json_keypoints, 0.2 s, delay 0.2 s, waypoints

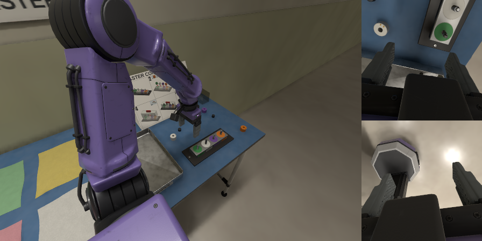R 375 -354 198, 0 0 -100, 0 -100 0, 94. L 396 429 147, 5 0 -100, 11 -99 0, 83. Base. Head 55 42. Camera 99 67 614, 43 61 -67, 82 -58 0
{"right": {"points": [374.7, -354.1, 317.6, 374.6, -296.9, 197.7, 374.6, -410.9, 197.6]}, "left": {"points": [390.4, 428.4, 266.7, 401.8, 377.4, 147.0, 390.3, 479.8, 146.6]}, "base": [0.0, 0.0, 0.000], "head": [0.958, 0.732]}

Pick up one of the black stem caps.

{"right": {"points": [374.2, -352.8, 318.2, 374.3, -295.8, 198.2, 374.3, -409.8, 198.2]}, "left": {"points": [328.8, 507.7, 262.2, 346.5, 462.1, 142.6, 333.6, 557.2, 143.0]}, "base": [0.1, 0.0, 0.000], "head": [0.949, 0.732]}
